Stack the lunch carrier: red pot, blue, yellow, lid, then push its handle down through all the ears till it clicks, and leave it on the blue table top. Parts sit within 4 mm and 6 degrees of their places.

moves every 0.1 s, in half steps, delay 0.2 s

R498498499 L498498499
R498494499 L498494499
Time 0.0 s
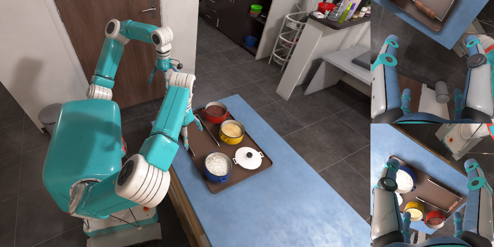C548 R496643369500600500477500597126t500427623i572500623m500572623r428500623e476604301 L475646454500600501523501403126t500573623i573500623m500427623r427500623e418608494

R496484499e518508498 L496484499e509504510
R496472501e528508499 L496472499e516500514
R498464499e525498501 L498464499e515490512
R496456499501500498500e520490503 L496456499501500498500e512482509
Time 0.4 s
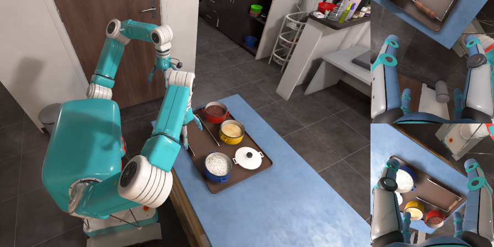C548 R496640369500600500477500597126t500427623i572500623m500572623r428500623e479605301 L475643454500600500523501403126t500573623i573500623m500427623r427500623e419608496

R496448499e516484508 L496448499e513478505
R498450499e512480509 L497450501e512476502
R500456500e508478507 L500456500e508474501
R498462499e507476505 L498462499e506472502
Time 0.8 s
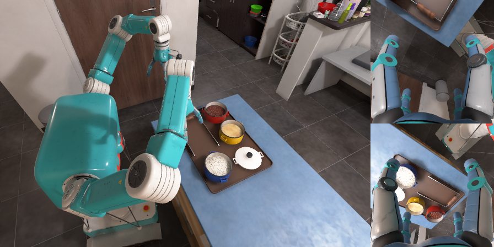C548 R496630369501600500477500597126t500427623i572500623m500572623r428500623e482602302 L475633454500600501523501403126t500573623i573500623m500427623r427500623e422603497

R496462499e505474504 L498460499e506470502
R497458501e504474506 L498458499e506470500
R500458500e504474506 L498460499e506470500
R500458500e504472506 L498458499e506470502
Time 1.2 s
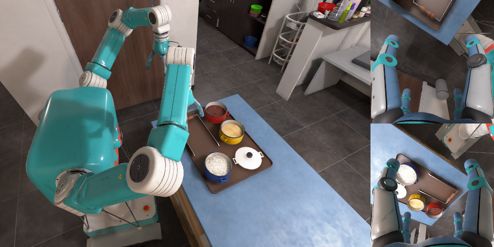C548 R496621369501600500477500597126t500427623i572500623m500572623r428500623e484596303 L475624454500600501523501403126t500573623i573500623m500427623r427500623e423596497

R498456499e504472506 L498456499e506468500
R498460499e504472506 L498460499e504470499
R498460499e504474506 L498460499e506472500
R498462499e504474506 L500460500e506472500
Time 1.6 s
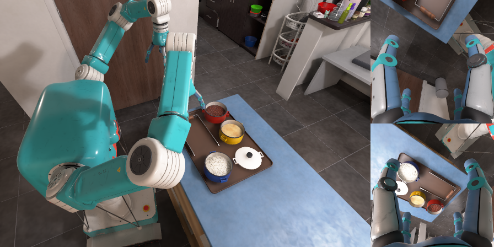C548 R496612369501600500477500597126t500427623i572500623m500572623r428500623e484590305 L475616454500600501523501403126t500573623i573500623m500427623r427500623e424590497

R498462499e504472506 L500460500e506472500
R498460499e504472506 L498460499e506472500
R498458499e504472508 L498460499499500502500e506472500
R498462499e504472506 L498462499e506474502
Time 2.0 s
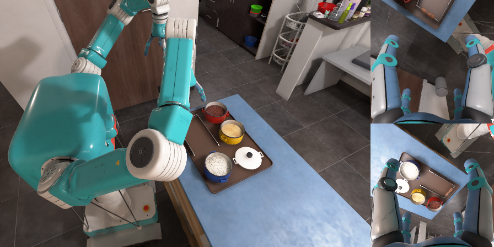C548 R496604369501600500477500597126t500427623i572500623m500572623r428500623e485584306 L475607454500600501523501403126t500573623i573500623m500427623r427500623e426583497

R500462500499500502500e501468504 L498462499e508474503
R500460500e499464504 L498460499e508476501
R498464499e500466500 L498464499e510478502
R498474499e501468496 L500474500e509482505
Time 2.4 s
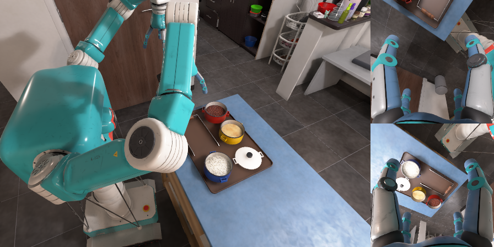C548 R496596369500600500477500597126t500427623i572500623m500572623r428500623e485577307 L475599454500600501523501403126t500573623i573500623m500427623r427500623e428577497

R498484499e501480496 L500484500e509494505
R498494499
hold
hold
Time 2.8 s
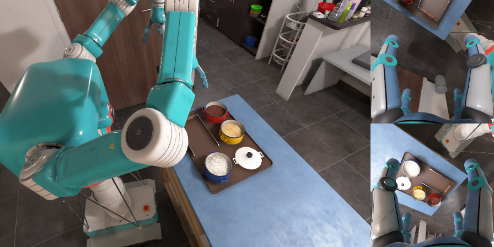C548 R496593369500600500477500597126t500427623i572500623m500572623r428500623e486573306 L475596454500600501523501403126t500573623i573500623m500427623r427500623e429575498

hold
hold
B499500498
B497500490
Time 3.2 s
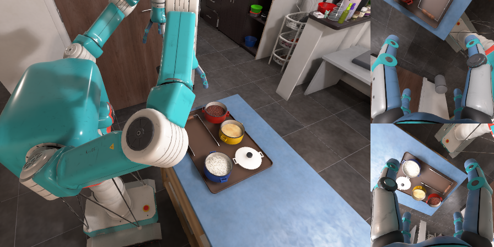C548 R496592369500600500477500597126t500427623i572500623m500572623r428500623e486573306 L475596454500600501523501403126t500573623i573500623m500427623r427500623e429575498

B493500478
B489500466
B485499456
R497496497 B482498446
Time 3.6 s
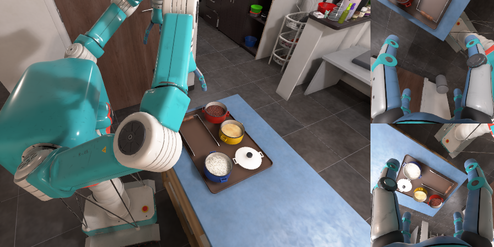C548 R493592364500600500483500598126t500427623i572500623m500572623r428500623e479573301 L477596450499600501518501402126t500573623i573500623m500427623r427500623e433575496

L501498498 B480497434
L500498498500502500500 B478496423
L500498498 B476495412
R498498500 B474494403
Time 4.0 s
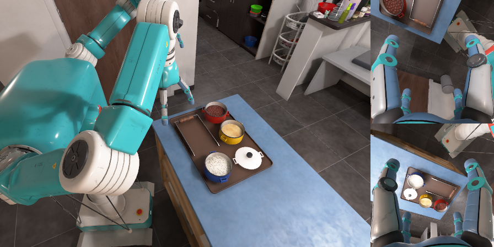C548 R482592350500600500497500600126t500427623i572500623m500572623r428500623e459573290 L478596437500600501503501400126t500573623i573500623m500427623r427500623e441575489

B475492399
R498496498 B476490399
B478488399
L500498500 B479486403
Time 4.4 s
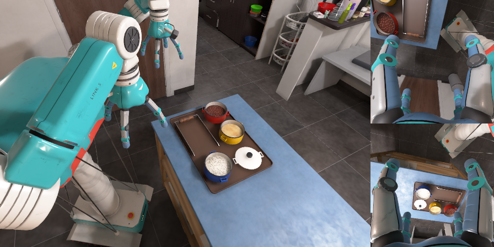C548 R463592332500600500518500598126t500427623i572500623m500572623r428500623e428573278 L478596418500600501482501402126t500573623i573500623m500427623r427500623e453575477

R500498500 B481485410
B484482418
B487481428
B489479438
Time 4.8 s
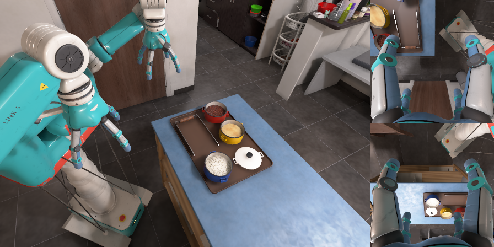C548 R446592320500600500536500593126t500427623i572500623m500572623r428500623e402573273 L476596401500600501464501407126t500573623i573500623m500427623r427500623e463575463

B493478451
R501498502 L499498503 B497477467
L500498500 B506475483
R503498503 L501498504 B520474489
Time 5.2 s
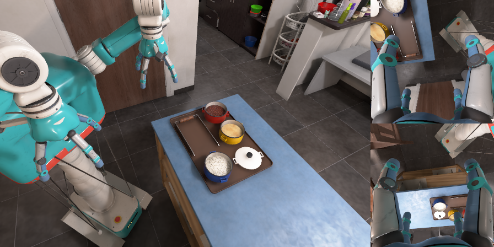C548 R437592312500600500546500589126t500427623i572500623m500572623r428500623e387573271 L476596390500600501453501412126t500573623i573500623m500427623r427500623e471575453

L504498498500498500500 B535474499
B545476500
B551476496
B554476494
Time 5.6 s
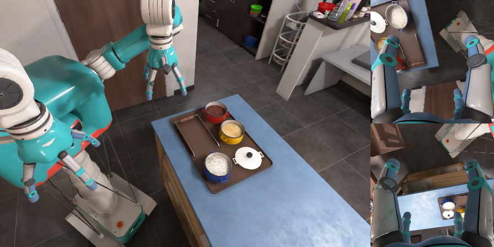C548 R444592299500600500554500584126t500427623i572500623m500572623r428500623e391573262 L489596373500600501447501415126t500573623i573500623m500427623r427500623e489575436

B552476496
R498498501 B545476500
B534475506
B520475513
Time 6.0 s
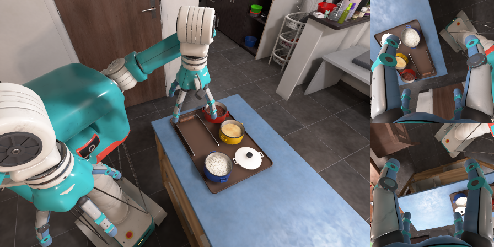C548 R458593280500600500560500580126t500427623i572500623m500572623r428500623e401573249 L509596351500600501440501420126t500573623i573500623m500427623r427500623e512575415

hold
hold
hold
hold
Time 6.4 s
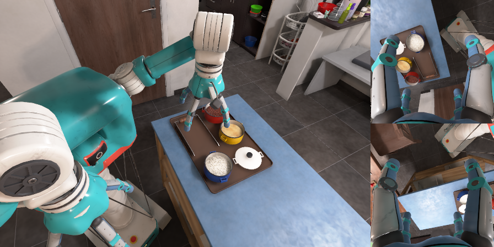C548 R462592279500600500558500581126t500427623i572500623m500572623r428500623e407573245 L512595351500600500442501419126t500573623i573500623m500427623r427500623e515575414

hold
hold
hold
hold
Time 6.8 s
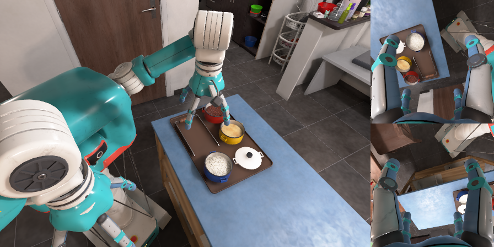C548 R463593279500600500558500581126t500427623i572500623m500572623r428500623e408573245 L513596351500600501442501418126t500573623i573500623m500427623r427500623e515575414

hold
hold
B500500500 E507500
E529502
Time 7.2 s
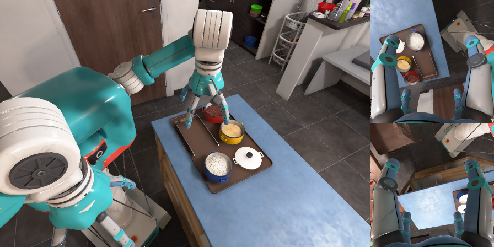C548 R463592279500600500558500581126t500427623i572500623m500572623r428500623e408573245 L513596351500600501442501418126t500573623i573500623m500427623r427500623e515575414

E561505
R495496503 L496496502 E593507
R493496503 L496496502 E613508
E615508
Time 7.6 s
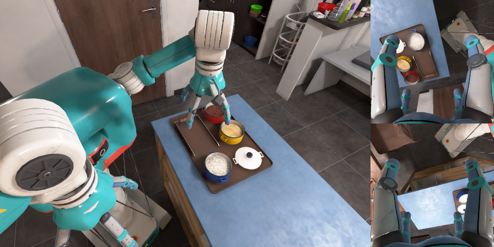C548 R463592279500600500558500582126t500427623i572500623m500572623r428500623e409573245 L513596351500600501443501418126t500573623i573500623m500427623r427500623e515575414

L500498498 E598507
E566505
R498496502 L496496504
hold
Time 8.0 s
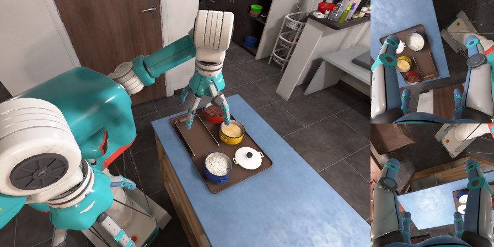C548 R463592279500600500558500581126t500427623i572500623m500572623r428500623e408573245 L513596350500600501442501418126t500573623i573500623m500427623r427500623e515575414

R502498502 L499498504
hold
hold
hold
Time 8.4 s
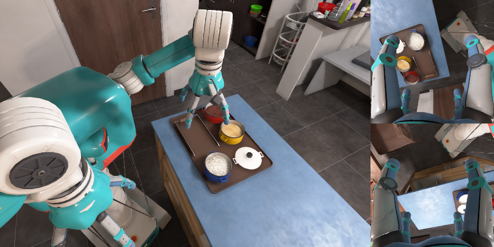C548 R463592279500600500558500581126t500427623i572500623m500572623r428500623e408573245 L513596351500600501442501418126t500573623i573500623m500427623r427500623e515575414

hold
Lt500503499i503500499m500497499r497500499
Lt500513493i513500493m500487493r487500493
Lt500524484i524500484m500476484r476500484
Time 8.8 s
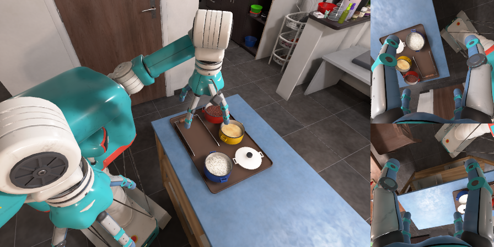C548 R463592279500600500558500581126t500427623i572500623m500572623r428500623e408573245 L512596351500600501442501418126t500573623i573500623m500427623r427500623e515575414

Lt500527479i528500478m500472478r472500478
Lt500520483i522500481m500478481r478500481
hold
Lt500504495
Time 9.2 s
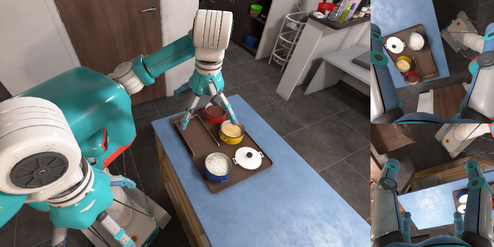C548 R463592279500600500558500581126t500427623i572500623m500572623r428500623e408573245 L512596351500600501442501418126t500601604i601500604m500399604r399500604e515575414

hold
Lt500500501i499500501m500501501r501500501
L503508517t500490508i490500509m500510509r510500509e497498524
L510524539t500488510i488500510m500512510r512500510e491496553
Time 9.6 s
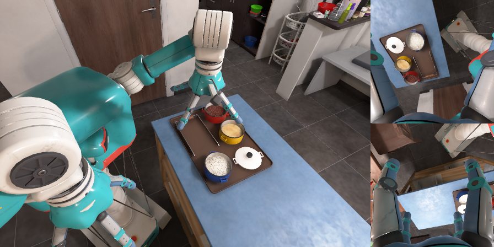C548 R463592279500600500558500581126t500427623i572500623m500572623r428500623e408573245 L512596351500600501442501418126t500604600i604500601m500396601r396500601e515575414

L516540561500502500500t500488509i492500507m500508507r508500507e488502577
L520554573500504500500t500489508i498500500m500502500r502500500e490520588
L523562578500504500500t500492506i502500497m500498497r498500497e490532590
L525566579500504500500t500495504i512500489m500488489r488500489
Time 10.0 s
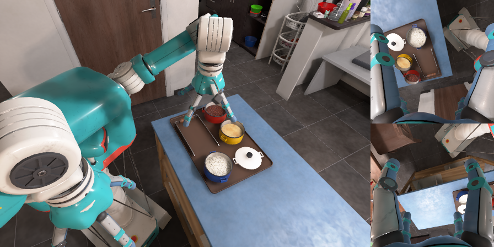C548 R463592279500600500558500581126t500427623i572500623m500572623r428500623e408573245 L516605363500600501441501419126t500590612i590500614m500410614r410500614e513577429

L525566579t500496502i508500493m500492493r492500493
L523566578500504500500t500500501i512500488m500488488r488500488
L523564576500504500500t500500501i499500500m500501500r501500500
L523564576500504500500i492500505m500508505r508500505
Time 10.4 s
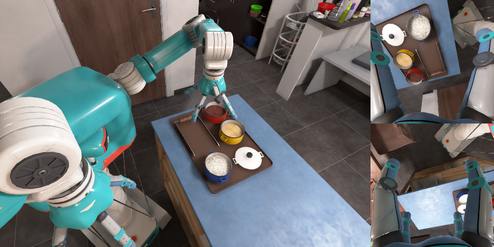C548 R463592279500600500558500581126t500427623i572500623m500572623r428500623e408573245 L521620380500600501438501421126t500584616i599500606m500401606r401500606e508585448

L523564578500504500500t500499500i493500505m500507505r507500505
L522566580i494500503m500506503r506500503
L523566578498504500500t500498501i496500503m500504503r504500503
L525564577t500485506i484500509m500516509r516500509
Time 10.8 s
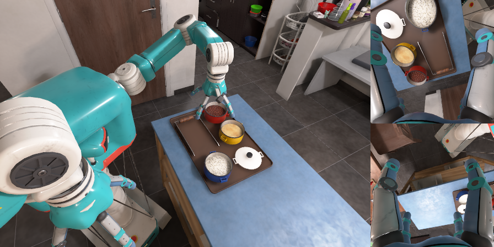C548 R463592279500600500558500581126t500427623i572500623m500572623r428500623e408573245 L526635397500600501436500423126t500584616i591500611m500409611r409500611e498589463

L525564579500504498500t500500499i496500502m500504502r504500502
L525566579t500503498i498500501m500502501r502500501
L523566578500504500500i502500499m500498499r498500499
L523564578500504500500i501500500m500499500r499500500
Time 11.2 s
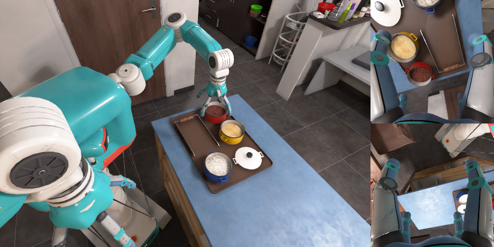C548 R463592279500600500558500581126t500427623i572500623m500572623r428500623e408573245 L531650415500600500434500425126t500581617i584500616m500416616r416500616e488590472

L525564579500504498500
L525566577
L525566577500502500500
L523566578500504500500
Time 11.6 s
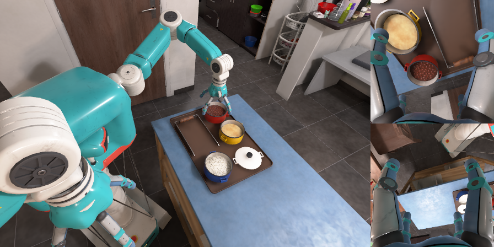C548 R463592279500600500558500581126t500427623i572500623m500572623r428500623e408573245 L537665432500600500432500427126t500584616i585500616m500415616r415500616e483590475

L522562574500504498500
L521558568500504498500
L516554552
L509550535
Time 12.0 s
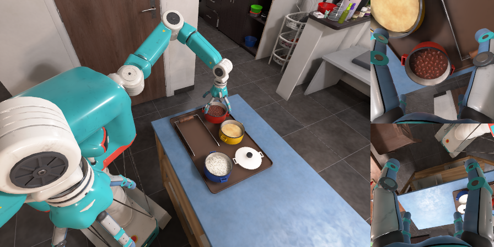C548 R463592279500600500558500581126t500427623i572500623m500572623r428500623e408573245 L541680448500600500429500429126t500584616i585500616m500415616r415500616e484591474

L504534519
L501512506
hold
hold
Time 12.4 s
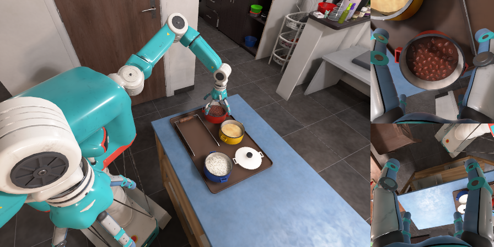C548 R463592279500600500558500581126t500427623i572500623m500572623r428500623e408573245 L543688453500600500429500429126t500584616i585500616m500415616r415500616e487592473

hold
hold
hold
L498496500
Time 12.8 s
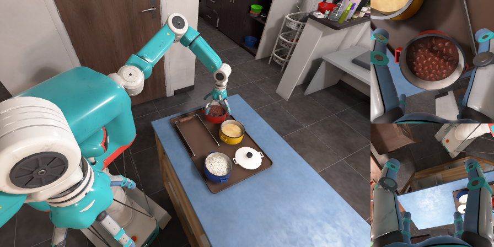C548 R463592279500600500558500581126t500427623i572500623m500572623r428500623e408573245 L543688453500600500429500429126t500584616i585500616m500415616r415500616e487592473

hold
hold
L499514504t500499501i497500502m500503502r503500502
L499530506t500491506i489500507m500511507r511500507
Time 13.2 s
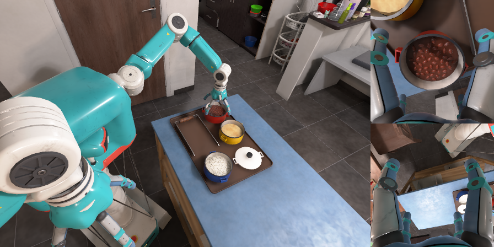C548 R463592279500600500558500581126t500427623i572500623m500572623r428500623e408573245 L543687453500600500429500429126t500584616i585500616m500415616r415500616e487592473

L499536504t500489507i487500507m500513507r513500507
L500530502t500489506i487500506m500513506r513500506
L500516500t500491503i487500503m500513503r513500503
L498504502t500492501i489500501m500511501r511500501
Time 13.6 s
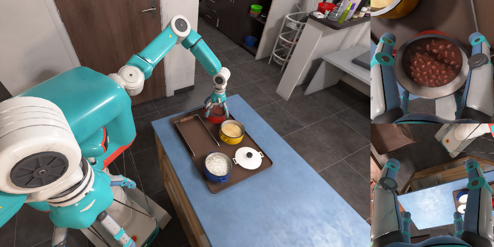C548 R463592279500600500558500581126t500427623i572500623m500572623r428500623e408573245 L543695454500600500429500429126t500574622i574500622m500426622r426500622e491595472

L498498502i488500500m500512500r512500500
Lt500496500i502500500m500498500r497500500
Lt500496502i490500502m500510502r510500502
Lt500487505i469500502m500530502r531500502
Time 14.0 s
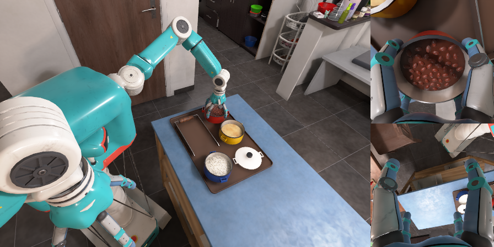C548 R463592279500600500558500581126t500427623i572500623m500572623r428500623e408573245 L543696454500600500429500429120t500567623i566500623m500434623r434500623e491595471

Lt500474505i450500496m500550496r549500496
L500492500t500467503i446500492m500554492r553500493
L498466498500498500500
L500434492500496500500
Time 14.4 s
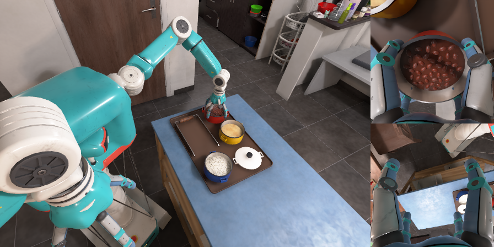C548 R463592279500600500558500581126t500427623i572500623m500572623r428500623e408573245 L543695454500600500429500429117t500566625i564500623m500436623r436500623e491595472

L498414471500492500500t500469503r553500493
L499416445500488500500e482494509
L501442418500486500500
L500468400500486500500
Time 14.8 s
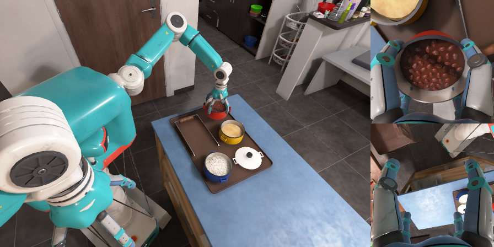C548 R463592279500600500558500581126t500427623i572500623m500572623r428500623e408573245 L543680447500600500434500425117t500566625i564500623m500436623r436500623e486592474

L499486394500484500500
L499492394500484500500
L498494393500486500500
L498494393498486502500
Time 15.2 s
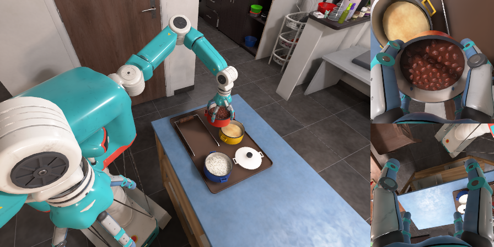C548 R463592279500600500558500581126t500427623i572500623m500572623r428500623e408573245 L543676424500600501443501418117t500566625i564500623m500436623r436500623e494594469

L499494394498486502500
L500492392500486500500e558512438
L498492393500484500500e555510434
L498494393498484500500e552512427
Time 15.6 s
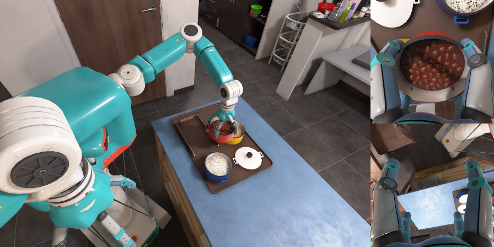C548 R463592279500600500558500581126t500427623i572500623m500572623r428500623e408573245 L544676400499600500452500412117t500566625i564500623m500436623r436500623e507598457

L498496393498486500500
L499492394500486500500
L499492394500486500500
L498492393500486500500t500470503i446500492m501554492
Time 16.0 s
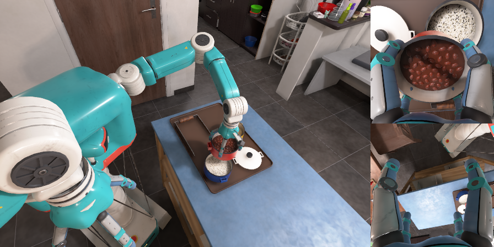C548 R463592279500600500558500581126t500427623i572500623m500572623r428500623e408573245 L544676377499600500463500407116t500566625i564500623m500436623r436500623e518601440

L497494395500484500500
L499494394498484500500
L498494393498486498500e512508400
L497494395500486498500e505508395
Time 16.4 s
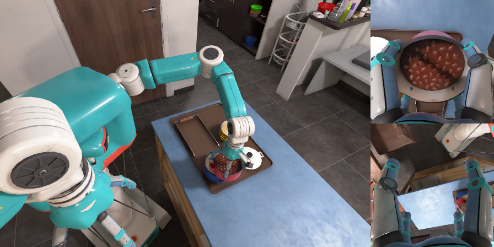C548 R463592279500600500558500581126t500427623i572500623m500572623r428500623e408573245 L545676353499600500474500403117t500566625i564500623m500436623r436500623e524604419

L499502396500486500500m501554492e498514393
L498518402498486500500m501554492
L497542424498486500500m501554492
L498560449500488500500m501554492
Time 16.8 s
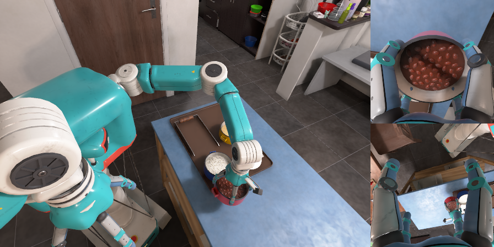C548 R463593279500600500558500581126t500427623i572500623m500572623r428500623e408573246 L545678329500600500485500401117t500566625i564500623m500436623r436500623e524608396

L499564475500490500500m502554492
L500554492498492498500m502554492
L500538500m502554492
L498522502m502554492
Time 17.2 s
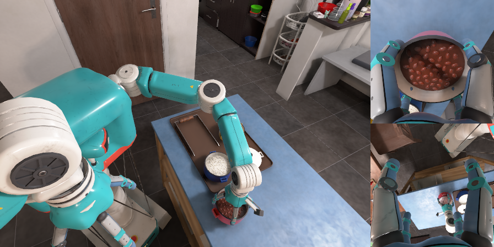C548 R463592279500600500558500581126t500427623i572500623m500572623r428500623e408573246 L545692322500600500493500400117t500566625i564500623m500436623r436500623e522617387

L498510502m502554492
L498506502m502554492
Lm502554492
Lm502554492
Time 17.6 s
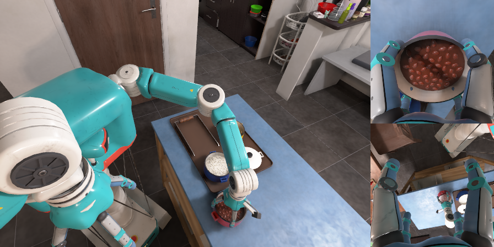C548 R463592279500600500558500581126t500427623i572500623m500572623r428500623e408573246 L545696322500600500493500400117t500566625i564500623m500436623r436500623e522619386

L500500502m502554492
Lm502555492
L500502502500500502500t500478503i458500498m502542498r541500498
L500500502t500493502i486500502m501515502r514500502
